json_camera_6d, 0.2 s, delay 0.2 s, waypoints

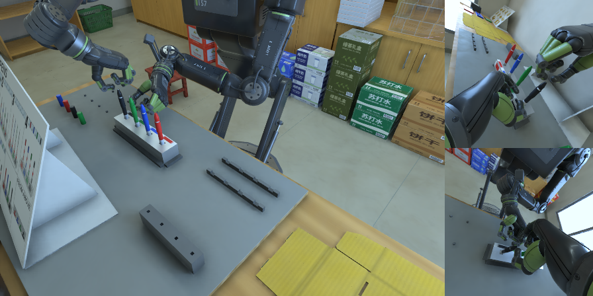R -275 -156 786, 3 75 66, 85 -37 38, 6, tips 17 32 106, 18 62 108, 6 43 74, -10 40 66, -22 39 60. L -255 -113 843, -73 67 -15, -60 -51 61, 8, tips 18 -31 106, 18 -64 108, 6 -43 74, -10 -40 66, -21 -39 60. Base. Camera 1361, -3 -75 -66
{"right": {"position": [-0.275, -0.156, 0.786], "rotation": [-0.530, -0.544, 0.650, 0.847, -0.370, 0.381], "gripper": 0.006, "thumb": [0.017, 0.032, 0.106], "index": [0.018, 0.062, 0.108], "middle": [0.006, 0.043, 0.074], "ring": [-0.010, 0.040, 0.066], "little": [-0.022, 0.039, 0.060]}, "left": {"position": [-0.255, -0.113, 0.843], "rotation": [-0.338, -0.533, -0.776, -0.600, -0.513, 0.614], "gripper": 0.008, "thumb": [0.018, -0.031, 0.106], "index": [0.018, -0.064, 0.108], "middle": [0.006, -0.043, 0.074], "ring": [-0.010, -0.040, 0.066], "little": [-0.021, -0.039, 0.060]}, "base": [0.000, 0.000, 0.000]}

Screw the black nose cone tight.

{"right": {"position": [-0.276, -0.138, 0.802], "rotation": [-0.530, -0.544, 0.650, 0.847, -0.371, 0.381], "gripper": 0.001, "thumb": [0.017, 0.037, 0.106], "index": [0.018, 0.057, 0.108], "middle": [0.006, 0.043, 0.074], "ring": [-0.010, 0.040, 0.066], "little": [-0.021, 0.040, 0.059]}, "left": {"position": [-0.276, -0.104, 0.834], "rotation": [-0.351, -0.533, -0.770, -0.592, -0.511, 0.624], "gripper": 0.009, "thumb": [0.018, -0.030, 0.106], "index": [0.018, -0.064, 0.109], "middle": [0.006, -0.044, 0.074], "ring": [-0.010, -0.040, 0.067], "little": [-0.021, -0.039, 0.060]}, "base": [0.000, 0.000, 0.000]}
